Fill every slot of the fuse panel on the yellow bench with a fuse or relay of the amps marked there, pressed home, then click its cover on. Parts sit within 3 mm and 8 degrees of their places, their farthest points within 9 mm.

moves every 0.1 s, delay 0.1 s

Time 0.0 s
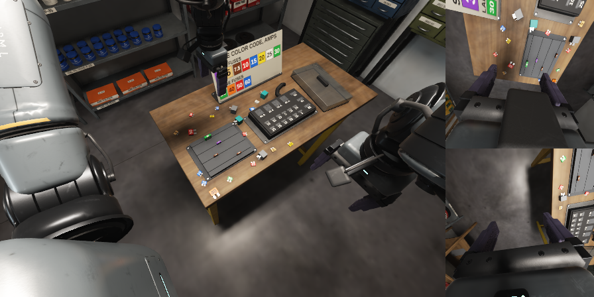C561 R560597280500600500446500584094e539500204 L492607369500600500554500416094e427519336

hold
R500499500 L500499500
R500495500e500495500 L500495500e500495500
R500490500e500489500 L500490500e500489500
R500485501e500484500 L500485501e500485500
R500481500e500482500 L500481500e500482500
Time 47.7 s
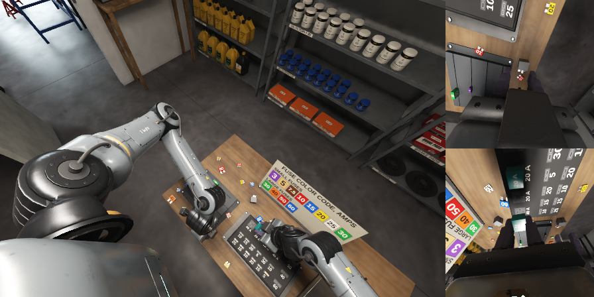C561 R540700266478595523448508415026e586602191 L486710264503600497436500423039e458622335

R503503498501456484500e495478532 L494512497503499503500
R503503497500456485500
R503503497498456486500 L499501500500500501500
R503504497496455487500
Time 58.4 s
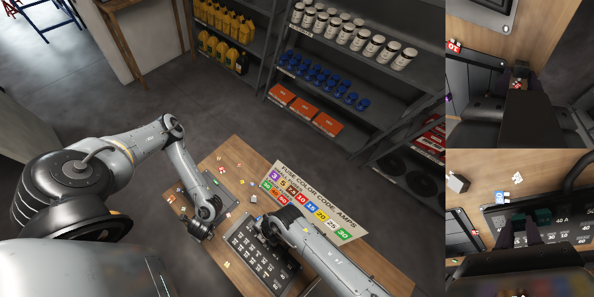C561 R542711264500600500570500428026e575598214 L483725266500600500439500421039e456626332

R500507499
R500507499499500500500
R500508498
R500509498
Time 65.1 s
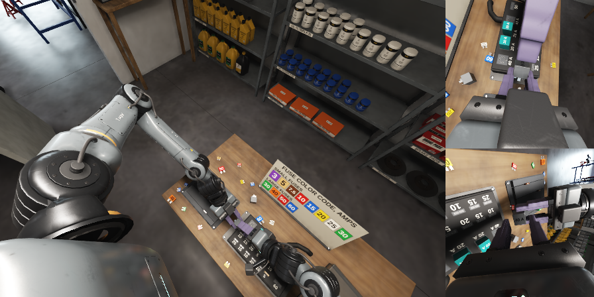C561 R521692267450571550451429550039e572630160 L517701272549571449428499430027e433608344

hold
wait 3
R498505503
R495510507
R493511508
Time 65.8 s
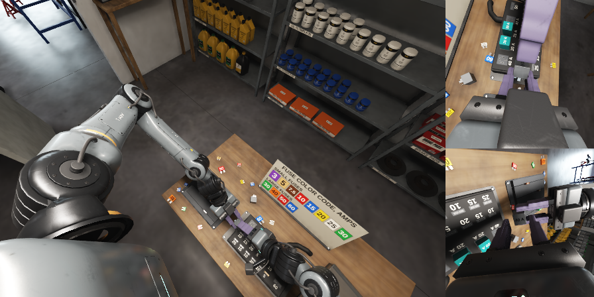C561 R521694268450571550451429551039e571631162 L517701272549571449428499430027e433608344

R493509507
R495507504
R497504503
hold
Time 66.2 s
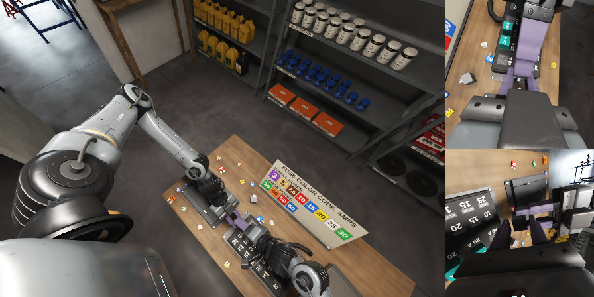C561 R518697271450571550451429550039e569633164 L517701272549571449428499430027e433608344

hold
R500500500500500500460
hold
hold
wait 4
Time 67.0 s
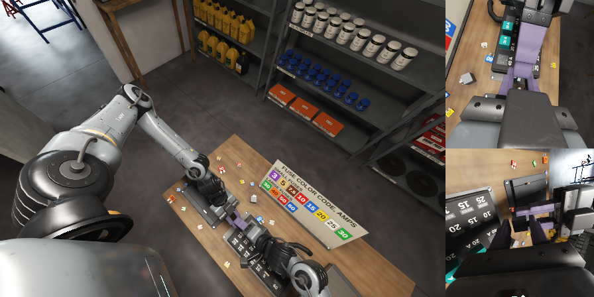C561 R518698271450571550451429551031e569633165 L517701272549571449428499430027e433608344

hold
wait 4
L500500500500500500523
hold
hold
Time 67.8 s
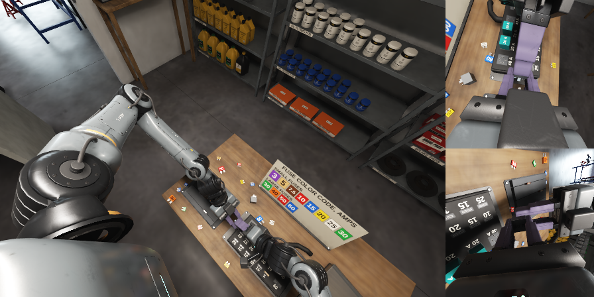C561 R518698271450570550451429550026e569633165 L517702272549571449428499430027e433608344

hold
hold
hold
R504500496500499499500 L495497505
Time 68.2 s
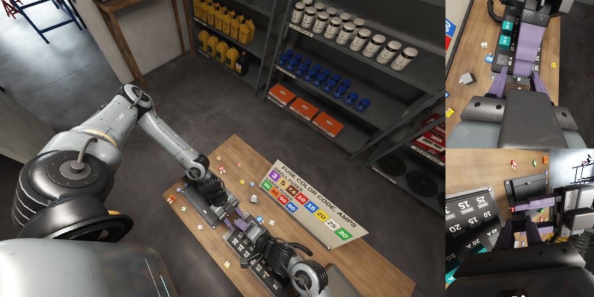C561 R518698271450571550451429551026e569633165 L517702272549571449428499430050e433608344

R513500487501498498500 L486493514
R518500483504490491500e512486489 L481495509507506499500
R518501485509477480500e517481499 L482502489519517498500
R519502488512468473500e518479507 L488509473526526497500
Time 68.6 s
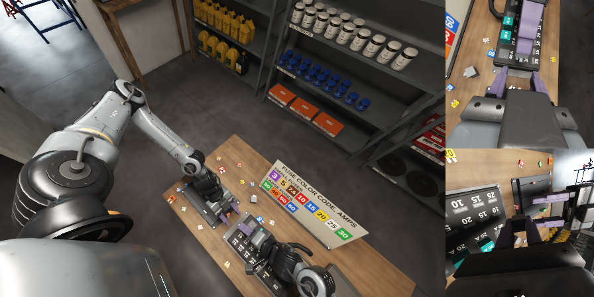C561 R523698265452574548438433541026e574628162 L511700275546575452424506436050e430604345

R519503488512464472500 L493514464528530498500
R519502489511463473500 L497516460528533501480
R519502490509462474500 L498516459527535503500e577528480
R519501491508462476500 L498515461525535504500e585525469
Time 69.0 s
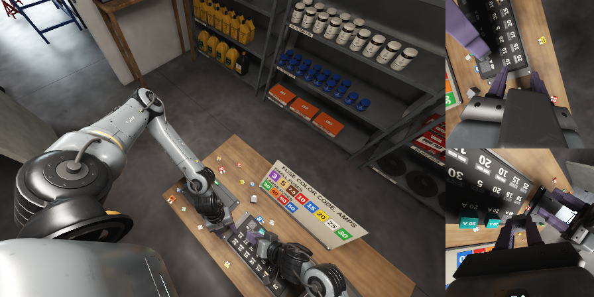C561 R532699260462584539408464486026e581619166 L508706259528591469404525485050e455616340

R518501491507461478500 L498514463522535506500
R518502490506460478500 L499513464520535508500e578523444
R518502490505459479500 L498513466517534509500
R518501490503458481500e509478518 L498514472513528509500
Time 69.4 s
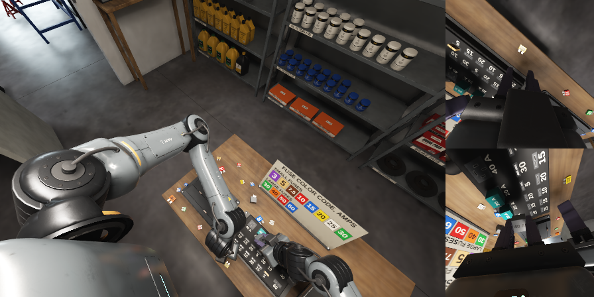C561 R540700256472592527427499431026e586611173 L507712242509599490411512544030e488625317

R519501491502457482500e508477520 L498515484508516506500
R519501492501457483500e506479520 L499512494504507503500
R518501491500456484500e505479520 L498506498
R519501490498455486500
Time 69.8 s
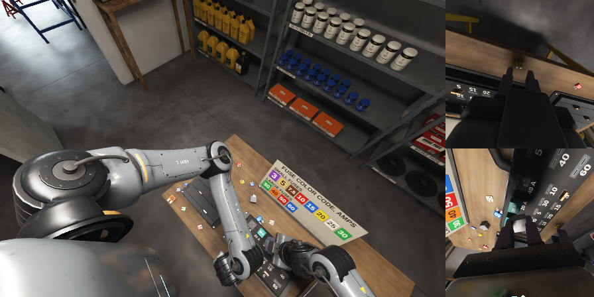C561 R548701252484598515487513402026e589601182 L506718236500600500423500564030e495627306

R519502490497455488500
R517504491496457489500
R515507492495460491500 L500500500
R511511495495469494500
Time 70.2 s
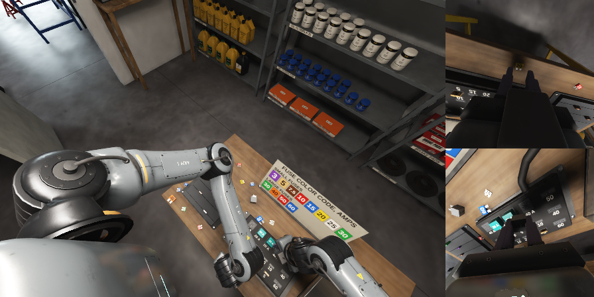C561 R557702248496600504553505416026e589594190 L506718236500600500423500563030e495627306

R506517497498485497500
R502516499500496499500e496505506
R500509499
hold
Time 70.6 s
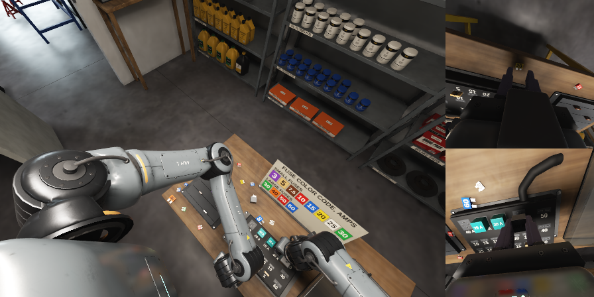C561 R559708246500600500570500429026e587595194 L506718236500600500423500563030e495627306

hold
hold
hold
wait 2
R500501501 L502504502
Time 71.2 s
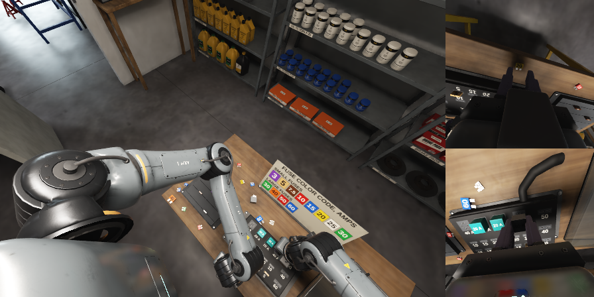C561 R559709246500600500570500428026e587596193 L506718236500600500423500563030e495627306

R500503501 L504509504
R500504501 L504513505
R500505500 L504515504500501500500
R500507499 L502512502
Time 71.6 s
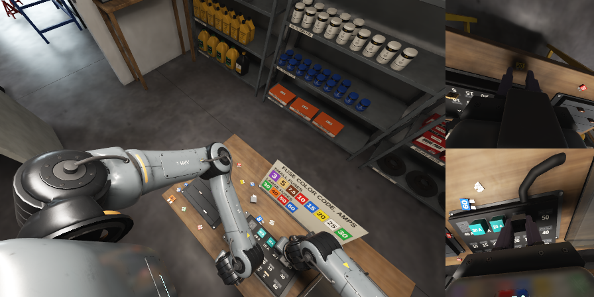C561 R559710247500600500570500428026e587597194 L508722238500600500423500563030e494628307

R501508498 L501509501
R502508498 L500507500
R502509498 L500505500
R501509497
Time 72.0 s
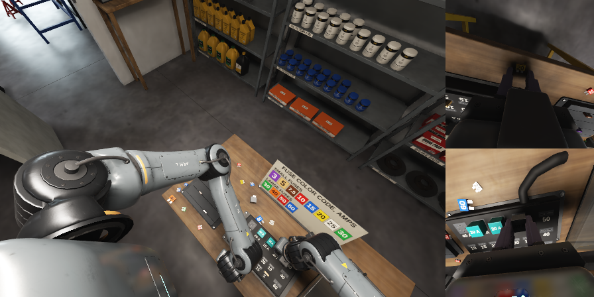C561 R559712247499600500570501429026e586598193 L508726238500600500423500564030e493629306

R500509497 L500501500
R499509499
R498509500
R498509501
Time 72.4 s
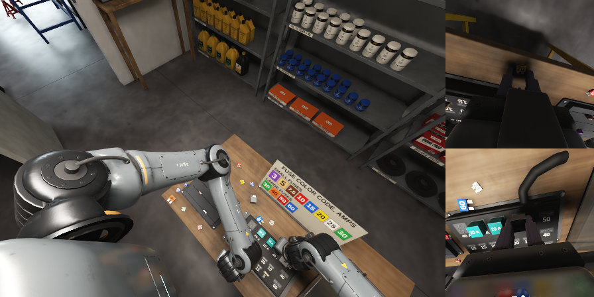C561 R559712247499600500570500429026e586598194 L509727238500600500423500564030e493629306

R498509502
hold
hold
hold
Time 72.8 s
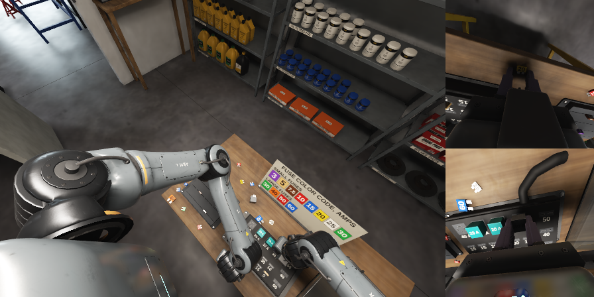C561 R559712247500600499570499429026e586598195 L509727238500600500423500564030e493629306

hold
L498499501
hold
L498499502
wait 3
R499512501
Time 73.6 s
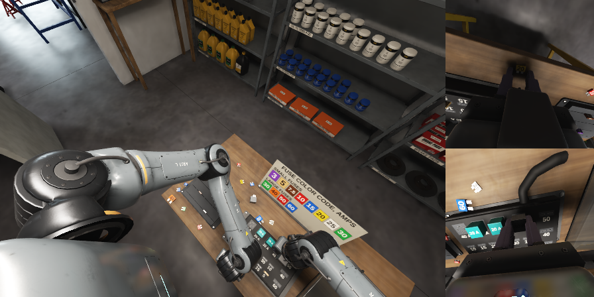C561 R559712247500600499570499429026e586598195 L508727238500600500423500564030e493629306

R499514500
hold
R499510500 L499500500
R499506500
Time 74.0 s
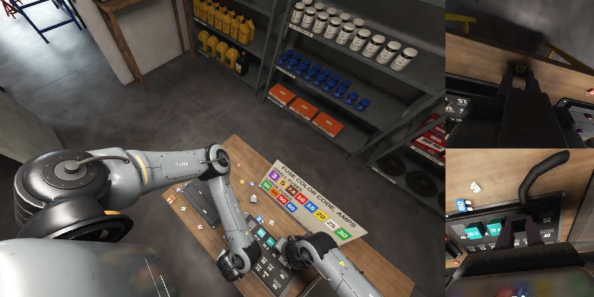C561 R559713247500600500570500429026e586599194 L508727238500600500423500564030e493629306

R500501500 L499500500500500501479
hold
R500500501 L500500500
hold
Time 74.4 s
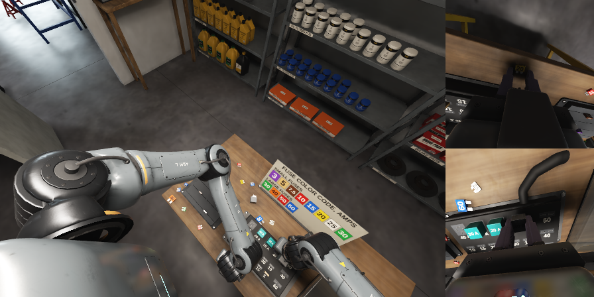C561 R559713247500600500570500429026e586598194 L508726238499600500423500564019e493629306

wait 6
L501501500
hold
hold
hold
R500500501500500500510 L501488500
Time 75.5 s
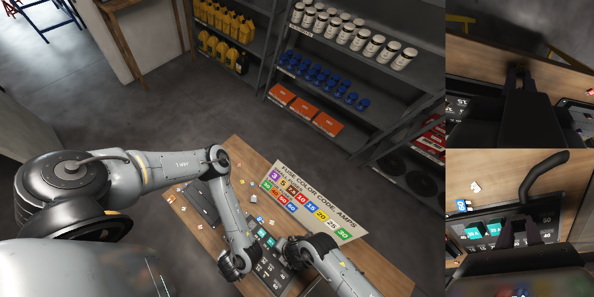C561 R559713247500600500570500429026e586598194 L508726238499600500423500564018e493629306

L501474500499497499500
L503468502494485495500
L505468505488472491500
R499501500 L509473512484466491500
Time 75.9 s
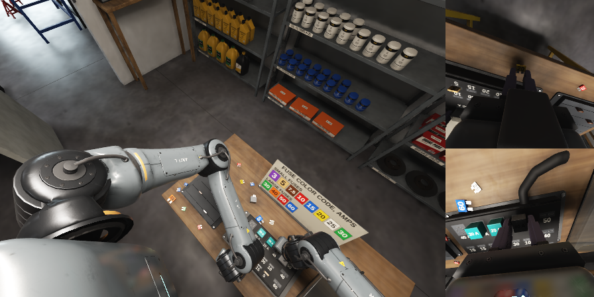C561 R559713247500600500570500428036e586598194 L509715238505600494414508551018e488626316

L513480519481464492500
L516486525478464493500e435486546
R499498500 L517489528476465495500
R499487500 L518490528475466497500
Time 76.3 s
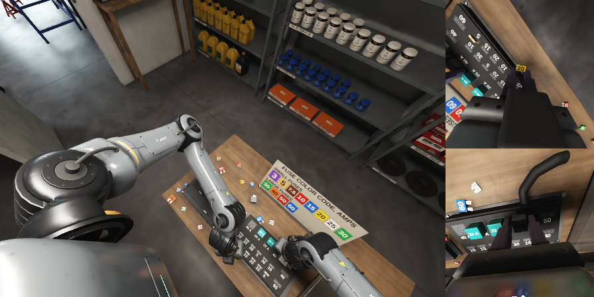C561 R559713247500600500570500428036e586598194 L515707247525593473403524494018e462621335

R498477501501500501500 L518490528474467498500
R491477504506500506500 L517490527473470499500
R483482507511500511500 L515491525475475500500
R478486509514500513500 L511493518480482501500
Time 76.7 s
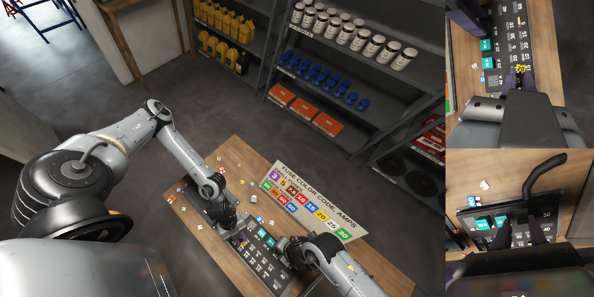C561 R556704248493600506570509429036e590594187 L522702259543578455419512443018e442617340

R475490510514500514479 L507496512486488501500
R473491511514500514500 L503498505493494501500
R473491511514500514500
R474491510514500514500e500509475 L500500500
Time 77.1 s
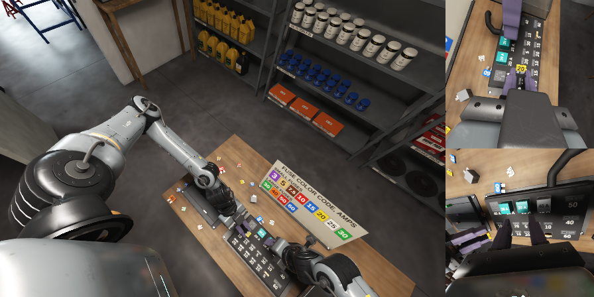C561 R544699253473593527565538434036e591598174 L525701264549571449429500430018e438616341

R475491510514500514500
R476491510513500513500
R478491509512500512500
R484493506509500509500
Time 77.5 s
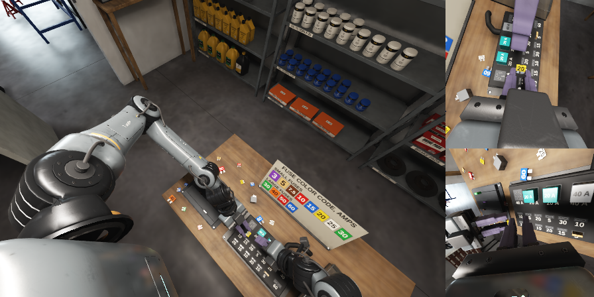C561 R533695257456578544554562444015e590603166 L525701264549571449428500430018e438616341

R490495504506500505500
R495498502504500503500
hold
hold
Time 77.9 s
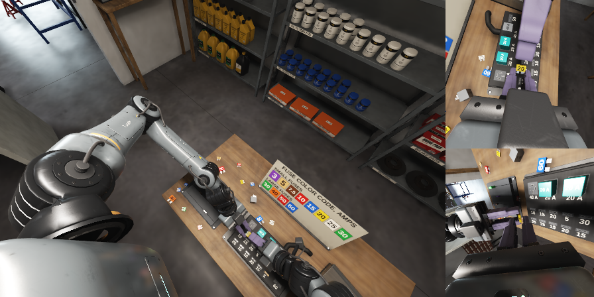C561 R530693259450571551549571450015e589605163 L525701264549571449428500430018e438616341

hold
R500500500
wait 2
R498504503
R495508505
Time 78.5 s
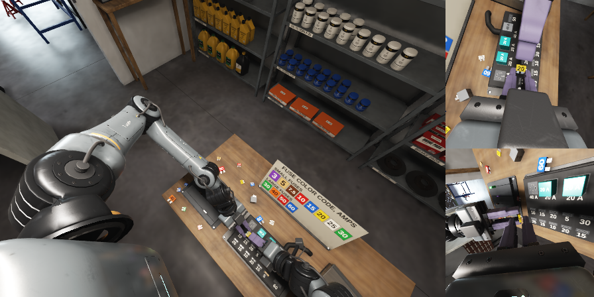C561 R529694259450571551549571450015e588606164 L525701264549571449428500430018e438616341

R493508506
R495507505
R497506504
R498504502
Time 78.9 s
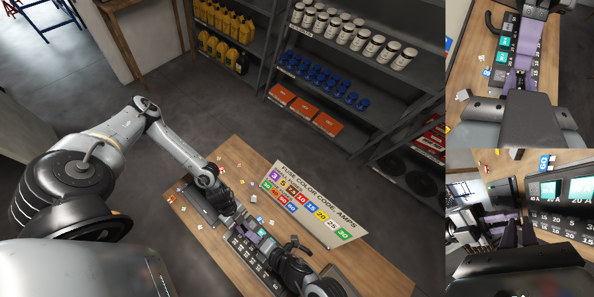C561 R527697262450570551549571450015e587609167 L525701264549571449428500430018e438616341

R499502501
hold
hold
R500500500500500500484
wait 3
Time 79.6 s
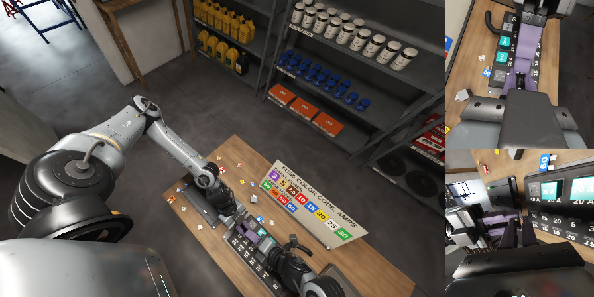C561 R527698262450570551549571450015e587609167 L525701264549571449428500430018e438616341

hold
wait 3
L500500500500500500513
hold
hold
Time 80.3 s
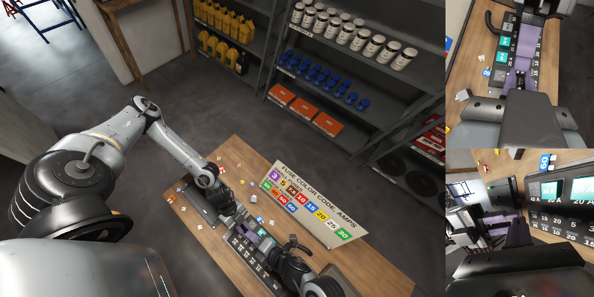C561 R527698262450570551549571450003e587609167 L525701264549571449428500430018e438616341

hold
hold
hold
R503500497497502500500 L496499505
